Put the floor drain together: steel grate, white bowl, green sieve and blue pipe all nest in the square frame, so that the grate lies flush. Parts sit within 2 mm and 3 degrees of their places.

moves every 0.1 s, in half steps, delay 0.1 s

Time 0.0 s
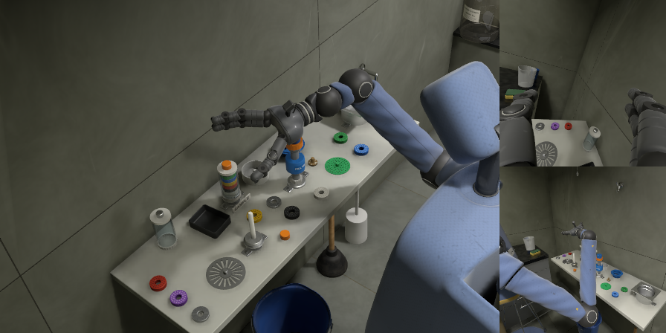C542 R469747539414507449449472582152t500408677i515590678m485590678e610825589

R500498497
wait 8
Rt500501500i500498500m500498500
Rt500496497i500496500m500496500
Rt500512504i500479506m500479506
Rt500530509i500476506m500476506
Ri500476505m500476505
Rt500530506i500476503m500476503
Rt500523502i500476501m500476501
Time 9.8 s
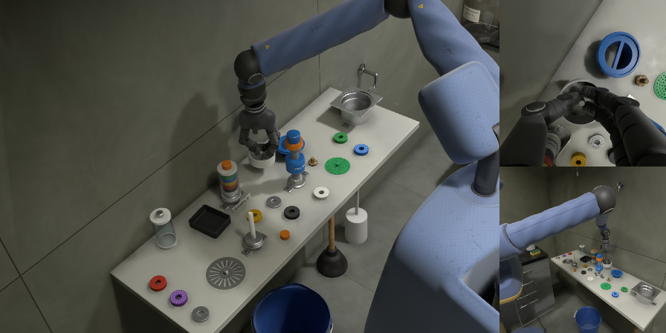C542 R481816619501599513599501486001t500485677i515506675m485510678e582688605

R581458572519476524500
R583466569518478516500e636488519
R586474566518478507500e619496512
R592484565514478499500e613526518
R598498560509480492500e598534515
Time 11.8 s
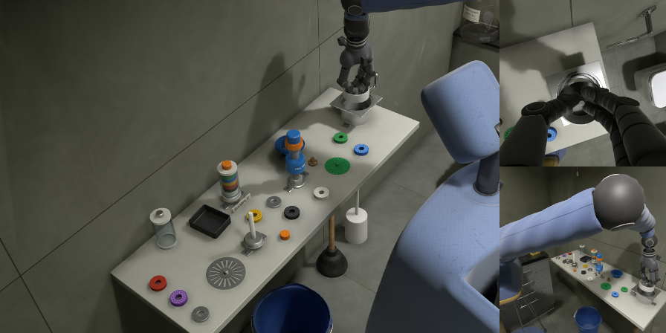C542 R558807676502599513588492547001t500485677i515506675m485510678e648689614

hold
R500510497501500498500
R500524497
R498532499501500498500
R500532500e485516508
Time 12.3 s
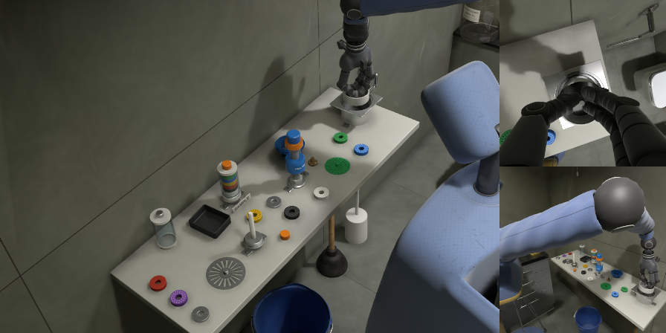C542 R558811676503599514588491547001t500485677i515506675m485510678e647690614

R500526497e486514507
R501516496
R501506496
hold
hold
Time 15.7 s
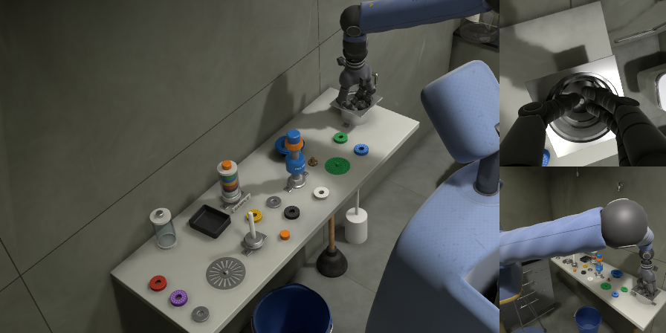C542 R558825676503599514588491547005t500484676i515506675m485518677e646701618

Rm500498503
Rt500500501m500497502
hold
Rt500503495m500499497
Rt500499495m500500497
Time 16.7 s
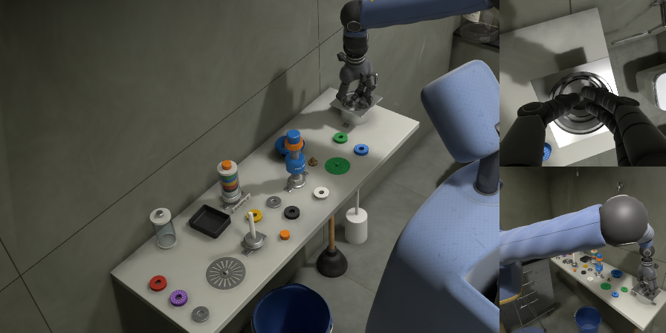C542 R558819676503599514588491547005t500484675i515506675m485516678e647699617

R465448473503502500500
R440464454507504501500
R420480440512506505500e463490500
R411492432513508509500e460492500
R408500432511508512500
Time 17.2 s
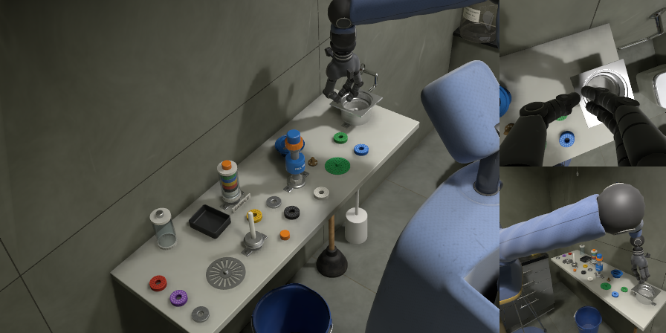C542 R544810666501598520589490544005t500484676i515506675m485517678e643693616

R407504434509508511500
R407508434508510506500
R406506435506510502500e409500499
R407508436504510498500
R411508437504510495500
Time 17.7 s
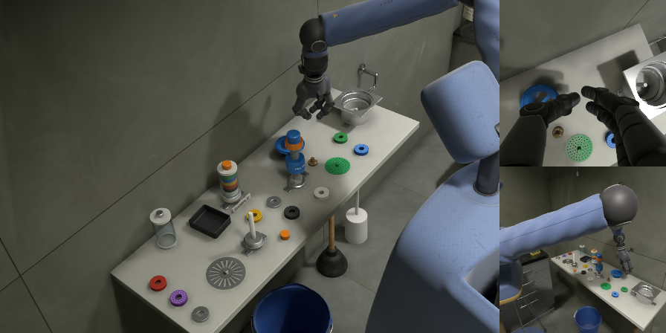C542 R518812649498596528593492535005t500484676i515506675m485517678e624692616

R425510446506508492500
R440510456508508494500
R459514471
R476514482503502500500
R492506491
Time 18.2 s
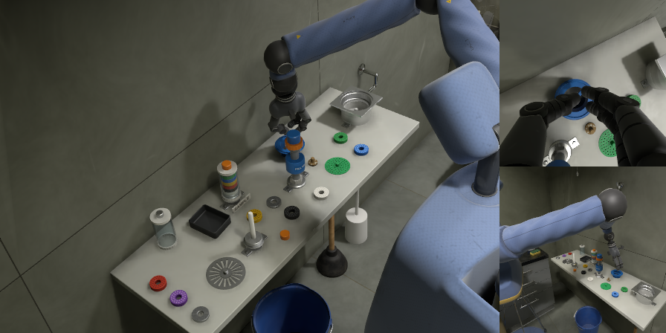C542 R502816638504594533595486528005t500484676i515506675m485517678e599693612

hold
R500496497
hold
Rt500496500i500491493m500494500
hold
Ri500491493
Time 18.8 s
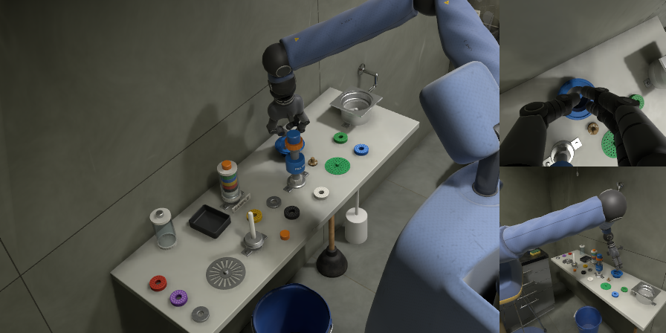C542 R501816637504594533595486528004t500484676i515505674m485516678e597694612

Ri500494495
hold
hold
hold
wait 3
R500508497
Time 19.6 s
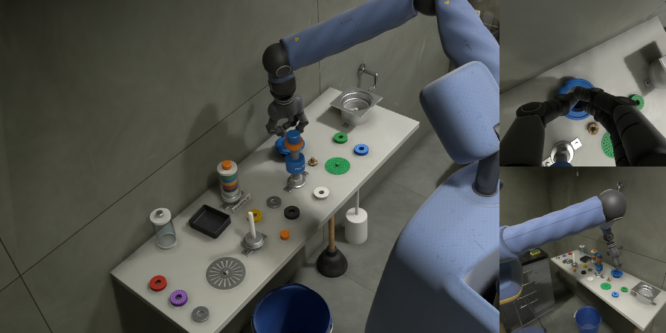C542 R501816637504594533595486528000t500480676i515494666m485511678e597694612

R500522497
R500532497
R498534496499498502500e495522506
R498528496
R500522497
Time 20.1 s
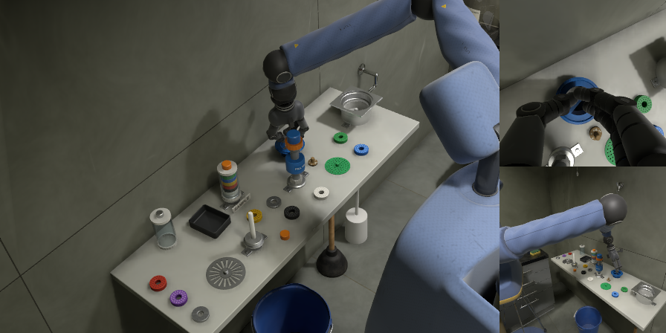C542 R501823637504594532595487528000t500480676i515494666m485511678e596697613

R500516497
R500510497
R500504497
Rt500499501
Rt500498501m500503501
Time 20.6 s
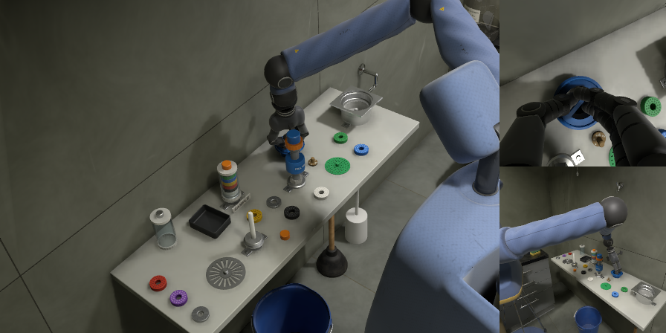C542 R501827637503595532595487528000t500481676i515494666m485509677e596700614

Rt500497502m500505502
Rt500507501m500495496
Rt500506502m500494496
Rt500506502
Rt500510499
Rt500514495
Rt500514494m500496498
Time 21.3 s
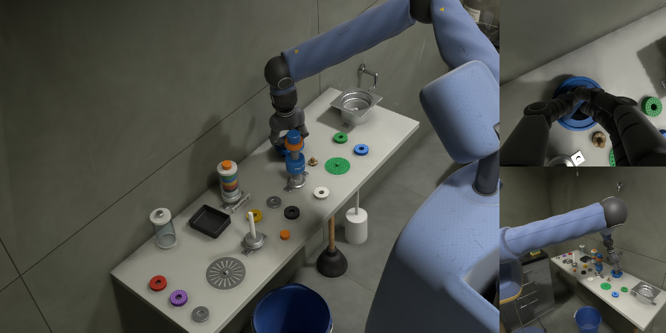C542 R501828637503595532595487528000t500485680i515496667m485506675e596700614

Rt500510494
Rt500507495
Rt500505495
hold
hold
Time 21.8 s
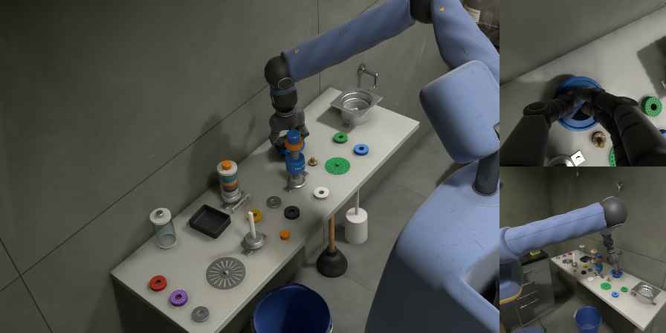C542 R501828637503595532595487528000t500486677i515496667m485507675e596700614

R501480498
R506462502
R530450515500498503500
R556450530500496506500
R579450546499492510500
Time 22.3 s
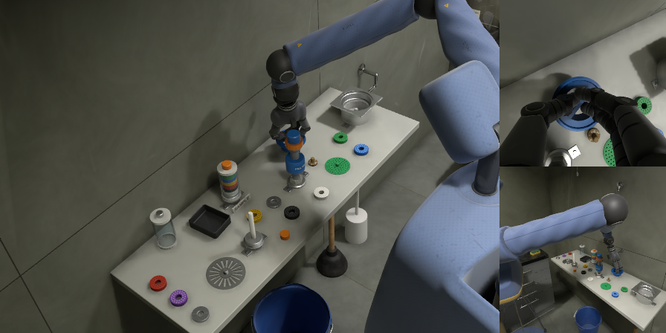C542 R504821639502595533595488529000t500485677i515496666m485507675e601696614

R589454555498490512500e636486511
R594452559499490510500
R590452558500490506500
R587454558501490498500
R587460561502492494500
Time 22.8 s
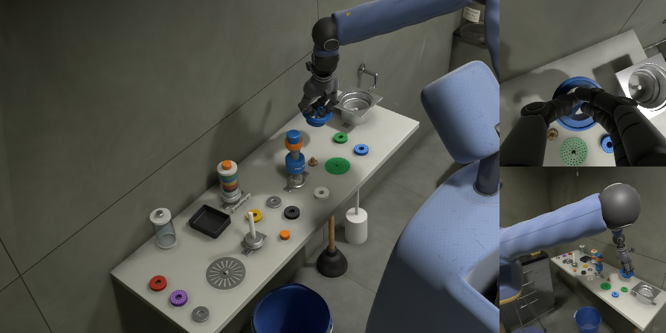C542 R527809654491594532593496537000t500485677i515496666m485507675e636692616

R589472565502494491500e563494491
R589486563503494490500e552496492
R581496553503494490500
R569504543502494491500
R546510529
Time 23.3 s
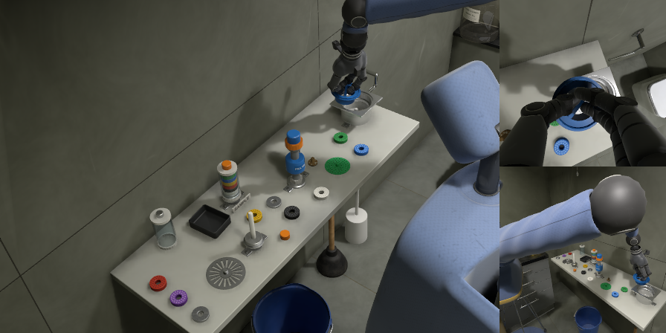C542 R551803671496594533589489544000t500485677i515496666m485507675e654690613

R525512516
R512508505
R503500500
R500496497
hold
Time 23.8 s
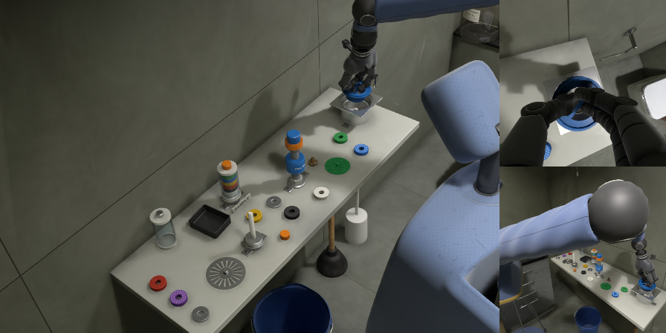C542 R559806676497594533588487545000t500485677i515496666m485507675e659693613

R500498497
R500510497
R498524499500498497500
R500536500498498496500
R501540498497500495500
R501538498e490534512
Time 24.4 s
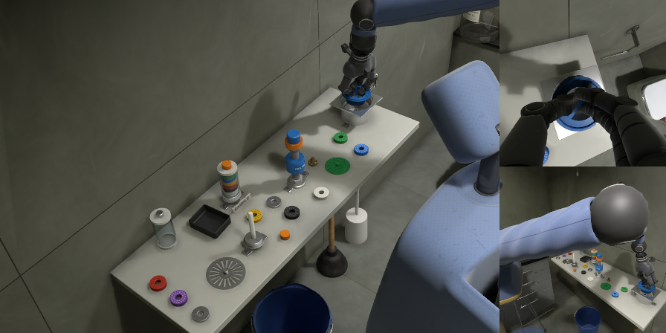C542 R559812676498595533588486546000t500485677i515496666m485507675e657695614

R500534497e502546513
R501530496e505540510
R500522497
R500514497
R500510497t500506499
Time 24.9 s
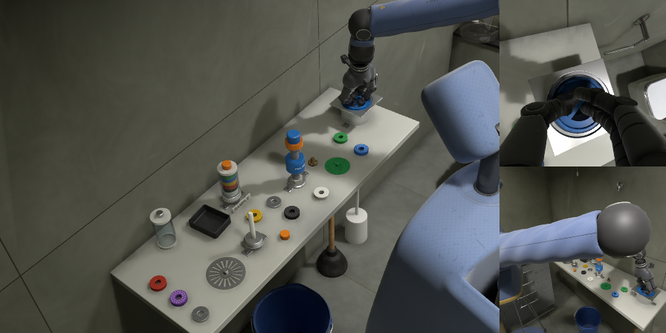C542 R559821676500595532588485546000t500485677i515496666m485506675e655703617

R500504497t500509499
Rt500510499
Rt500512498
Rt500514495
Rt500505497m500503502
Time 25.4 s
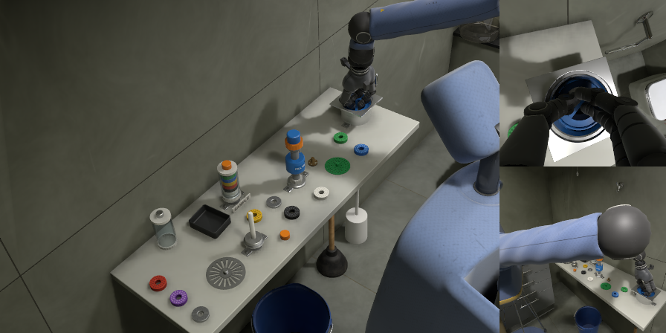C542 R559823676500595532588485546000t500486679i515497667m485507675e655704617

Rt500501497m500504503
Rt500496497m500505503
Rt500494498
Rt500496500
Rt500499502m500502501
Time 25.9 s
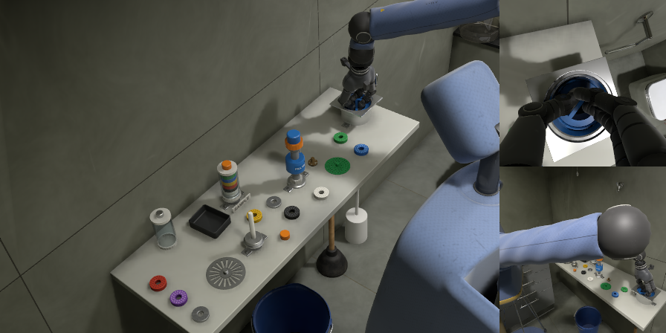C542 R559823676500595532588485546000t500482676i515494666m485510677e655704617

Rt500501503m500502500
Rt500504503m500501499
Rt500504502m500500498
Rt500501500
Rt500499499m500499499
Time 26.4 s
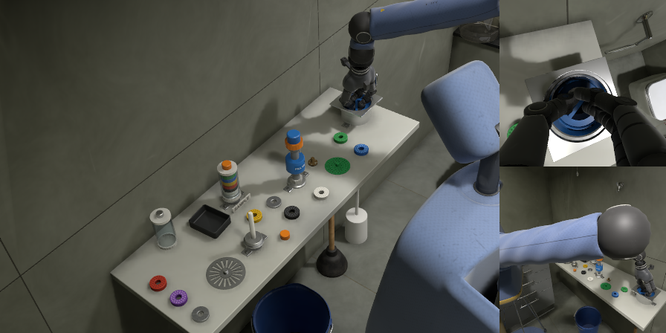C542 R559823676500595532588485546000t500484680i515495666m485510676e655704617

Rt500496498m500499500
Rt500498497m500500501
Rt500500498m500501502
R498490496t500502498m500501502
R498476496t500502500m500500502
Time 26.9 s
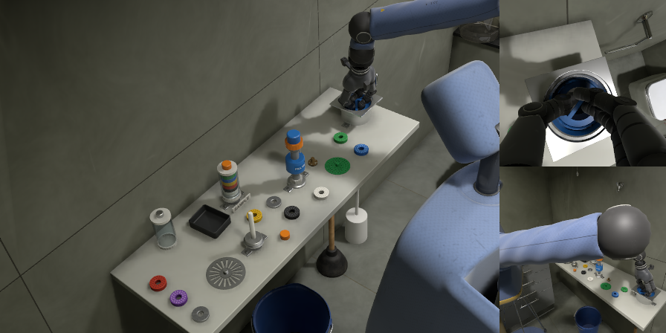C542 R559823676500595532588485546000t500481677i515494666m485509677e656704617

R500458497m500500501
R500442497t500502500
R500438497
R498446499m500501500
R498464499
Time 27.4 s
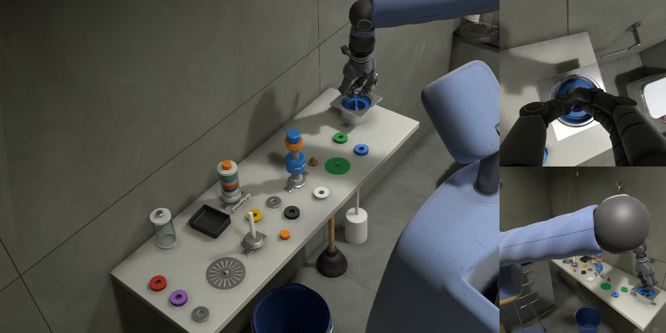C542 R559811676500595532588485546000t500482677i515495666m485510678e657699615

R498482499
hold
R500496497
hold
R498494490t500482495i500523495m500524495
R491492477t500482489i500525494m500524482
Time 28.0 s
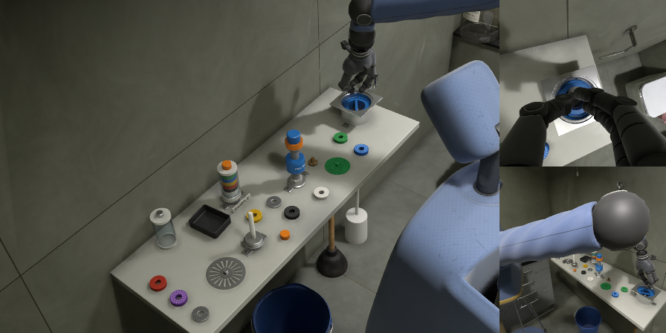C542 R559808676500595532588485546000t500482677i515495666m485511678e658697615

R484496457497496500500t500484482e496494499
R473506433492490501500t500494486m500507488
R466516410490486502500t500501491m500496496
R462526397489486504500t500503497m500488499
R459530391489486504500t500503499
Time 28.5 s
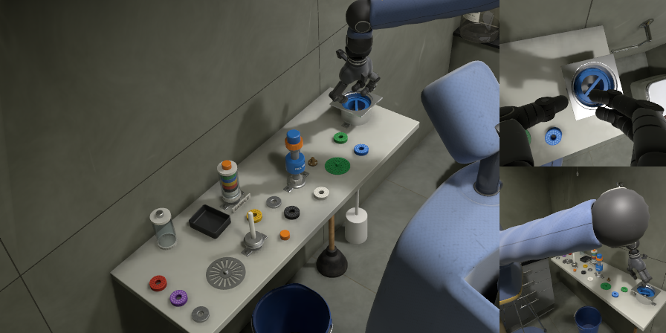C542 R553809662497596528585488552036t500466660i515519660m485531660e657696615

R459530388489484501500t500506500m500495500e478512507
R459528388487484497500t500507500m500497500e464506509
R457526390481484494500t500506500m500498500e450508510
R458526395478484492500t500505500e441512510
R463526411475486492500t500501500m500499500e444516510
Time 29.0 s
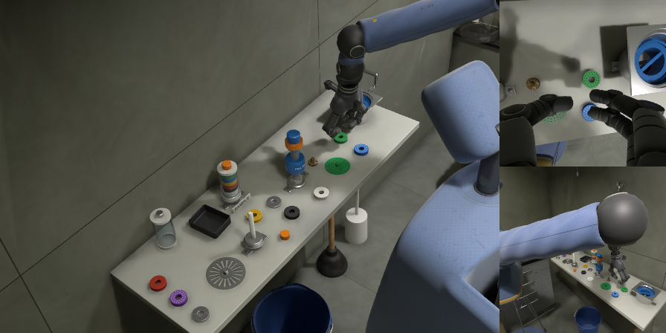C542 R542818632495599516576494564023t500474658i515519660m485521660e648698617

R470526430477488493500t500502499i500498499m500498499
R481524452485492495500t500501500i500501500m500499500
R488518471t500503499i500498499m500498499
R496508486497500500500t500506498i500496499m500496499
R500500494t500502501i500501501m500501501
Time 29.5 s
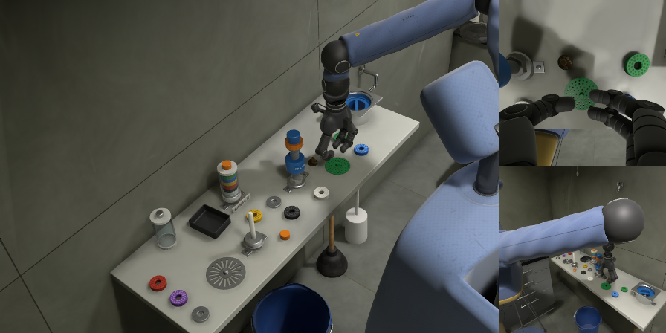C542 R535825616500600501570499572019t500477658i515519660m485519660e637701618

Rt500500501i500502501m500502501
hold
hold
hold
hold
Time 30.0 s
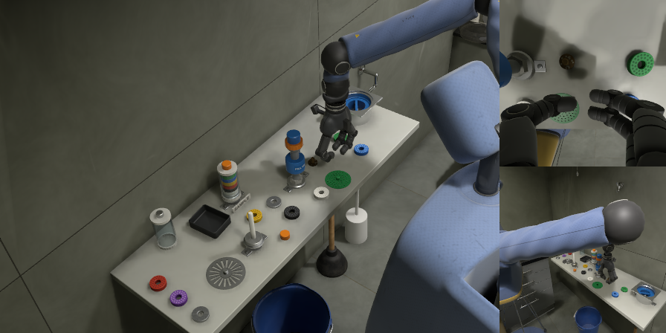C542 R535826615500600500570500571018t500479658i515519660m485519660e637702619

R500494497
R500482494500502500500
R501470490500508500500
R504470477500522500500
R507480464500534500500
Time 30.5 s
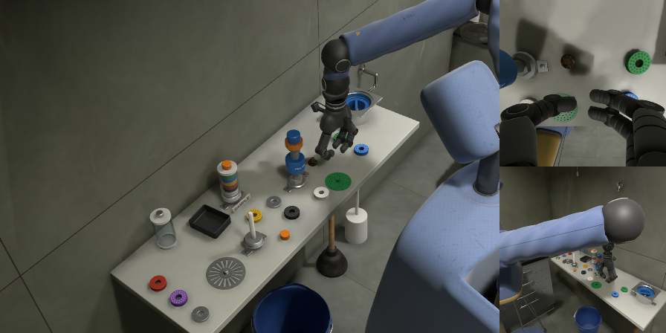C542 R535823614499600500572501570018t500479658i515520660m485520660e638700618

R504496459500542500500
R497506458500544500500e490510502
R492496454500544500500e481490497
R492480454500542500500e482464490
R498492462498542499500e487476494
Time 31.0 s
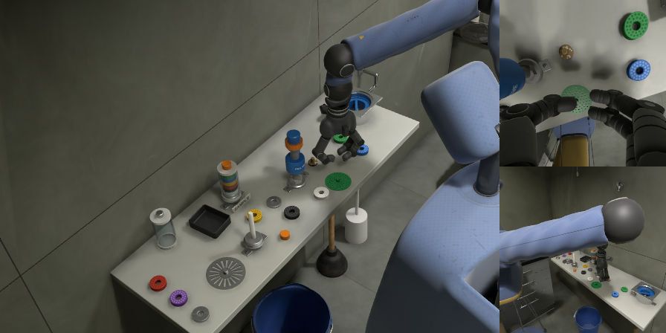C542 R535821604499600501593501538018t500479658i515520660m485520660e637700618

R499516473498540499500
R500530487498528499500
R500530494498514499500
R500516497
hold
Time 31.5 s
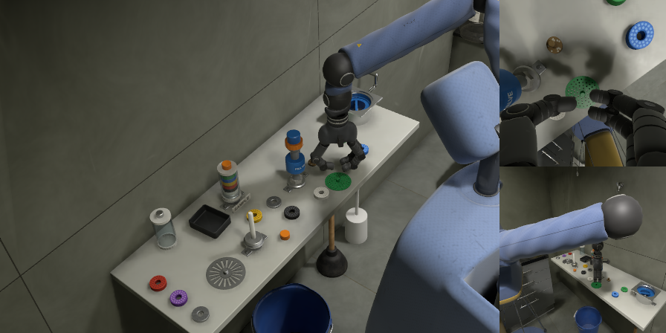C542 R535825598500600500600500509018t500479658i515520660m485520660e634699618

hold
R500498497
hold
hold
hold
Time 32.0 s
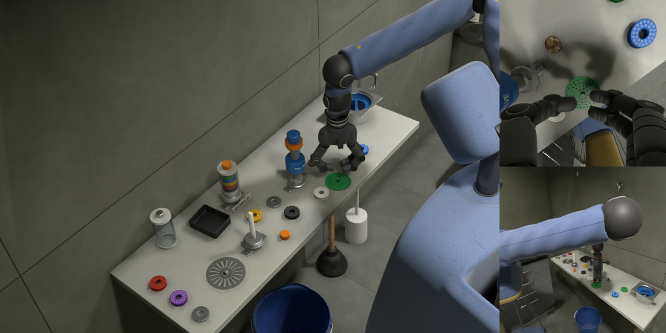C542 R535826598500600500600500509018t500479658i515520660m485520660e633700618

R500498497
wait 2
R498516499
R498534499
R498542499
R498536499500500503500
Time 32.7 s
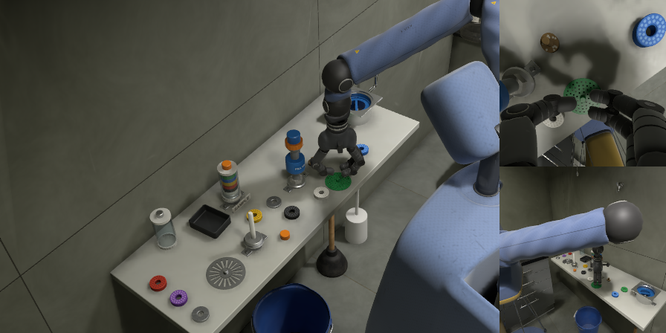C542 R535831599501600500600499509018t500479658i515520660m485520660e633703619

R500528497e497520503
R500518497
hold
R500502497
hold
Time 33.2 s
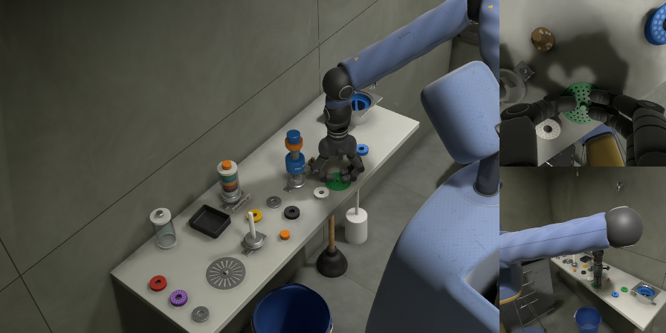C542 R535837599499600500600501509018t500479658i515519659m485519660e632706620

hold
Rt500505501i500496501m500496501
hold
Rt500505500m500496500
Rt500504500i500495500m500495500
Ri500495500m500495500
Rt500503500m500499500
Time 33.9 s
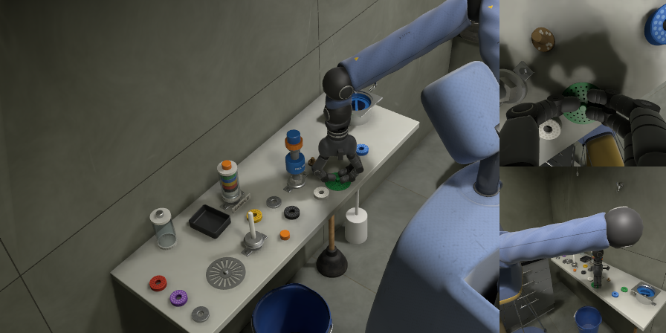C542 R535837599499600500600501509007t500485658i515515660m485515660e632707620

Rt500498500i500496500m500501500
Ri500496500
Rt500499500i500499500
Rt500502499i500501500m500499500
Rt500505498i500501500m500497499
Rt500506498i500499500m500496499
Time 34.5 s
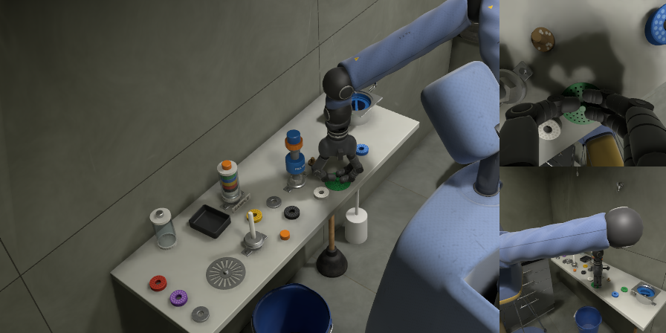C542 R535837599499600500600501509004t500485658i515509659m485514659e632707620

Ri500499499
Ri500498500m500495499
Rt500505498i500498499
R500500497
hold
R501492498
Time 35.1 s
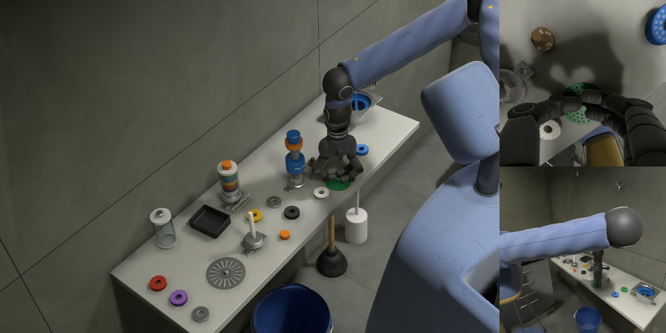C542 R535837599499600500600501509001t500487658i515507658m485514659e632707620

R500476500
R505460515504498501500i500499500m500493497
R515448541507496504500
R524448568510492506500
R529454586518486510500e573480489
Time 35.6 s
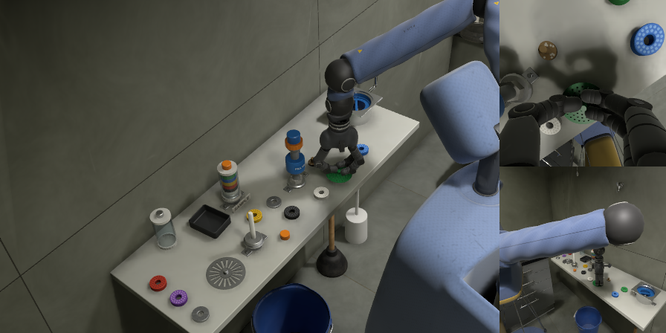C542 R537830604498600502599502511000t500487658i515506658m485514660e637703619

R533460597523484510500e579484488
R535462601526484509500e577492487
R535462601523484507500e570496486
R533460600520484501500e559494487
R532462601510484495500e536496491
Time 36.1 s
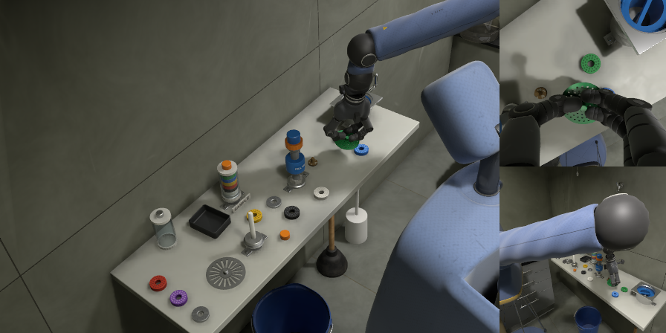C542 R545819630488597520596506526000t500487658i515506658m485514660e657698615

R528464606496484489500e508492497
R526474609486484485500e480490502
R526484609480484486500e457496508
R523494599480486486500e441498510
R519500585482486487500e434506512
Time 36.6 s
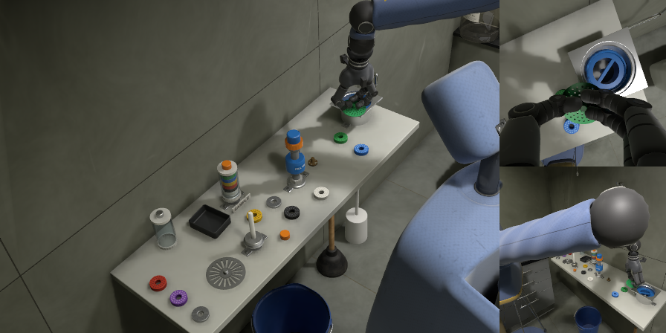C542 R554812660494599511591501541000t500487658i515506658m485514660e657696614

R515506563487488491500e443512512
R509512539
R506510521500498497500
R503504505501500498500
R498498499
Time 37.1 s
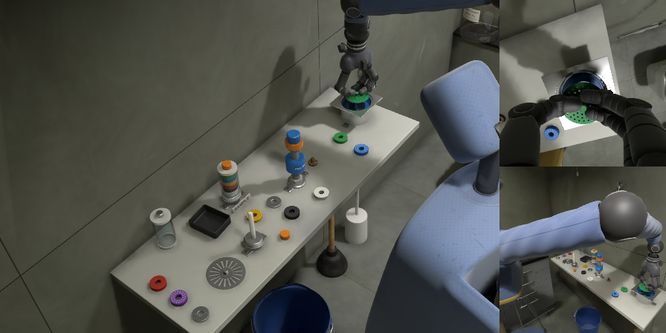C542 R558815676500600500588500548000t500487658i515506658m485514660e645697617

hold
hold
hold
hold
R500496494
R500494494
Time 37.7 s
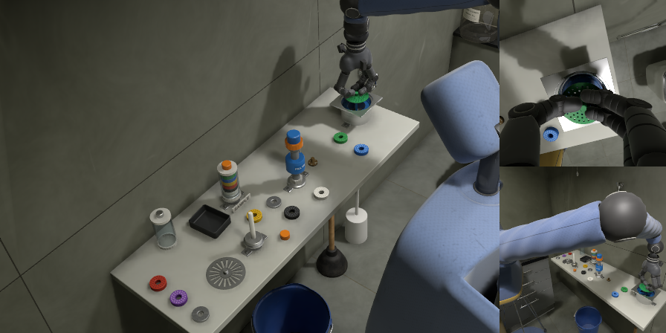C542 R558815676500600501588500548000t500487658i515506658m485514660e645697617

hold
R500496497
Rt500505498i500499500m500492496
R500498497
R498508499
